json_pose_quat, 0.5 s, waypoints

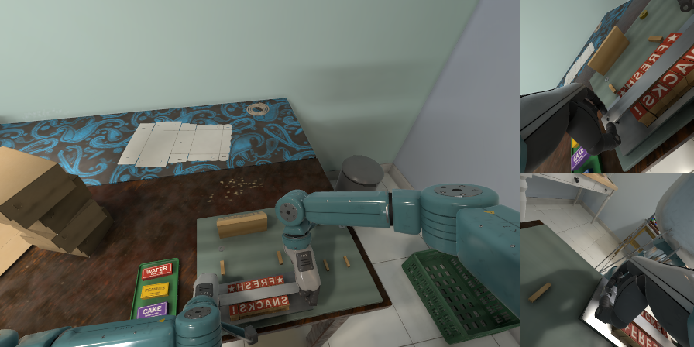R 327 -159 789, 0 0 -100, -100 0 0, 9, tips 17 31 105, 17 65 108, 6 45 62. L 328 71 794, 0 13 -99, -100 1 0, 10, tips 18 -29 107, 18 -64 106, 6 -45 63. Base. Camera 128 -15 1421, 69 -12 -72, -18 -98 0
{"right": {"position": [0.327, -0.159, 0.789], "rotation": [0.002, -0.706, 0.708, 0.000], "gripper": 0.009, "thumb": [0.017, 0.031, 0.105], "index": [0.017, 0.065, 0.108], "middle": [0.006, 0.045, 0.062]}, "left": {"position": [0.328, 0.071, 0.794], "rotation": [0.048, -0.702, 0.709, 0.045], "gripper": 0.010, "thumb": [0.018, -0.029, 0.107], "index": [0.018, -0.064, 0.106], "middle": [0.006, -0.045, 0.063]}, "base": [0.000, 0.000, 0.000]}

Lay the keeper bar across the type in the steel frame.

{"right": {"position": [0.324, -0.160, 0.788], "rotation": [0.001, -0.706, 0.708, 0.001], "gripper": 0.000, "thumb": [0.019, 0.040, 0.102], "index": [0.020, 0.053, 0.101]}, "left": {"position": [0.325, 0.071, 0.789], "rotation": [0.047, -0.702, 0.709, 0.048], "gripper": 0.000, "thumb": [0.018, -0.040, 0.102], "index": [0.019, -0.055, 0.103]}}
